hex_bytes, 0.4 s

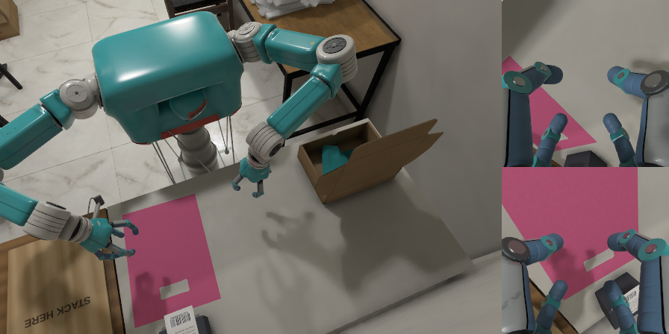R -367 803 213, 43 90 1, 65 -31 -69, 59, tips 0 -36 123, 36 0 123, 0 36 123, -37 0 124. L -31 802 387, -21 98 -5, 87 21 45, 59, tips 0 36 123, 37 0 123, 0 -36 123, -36 0 123. Base. Camera 944, -3 88 48, 100 3 0

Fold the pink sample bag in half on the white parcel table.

7B08588518688656B58728008008008008008008008008008008008007D436695B8E987D50785D800800800800800800800800800800800800800800800
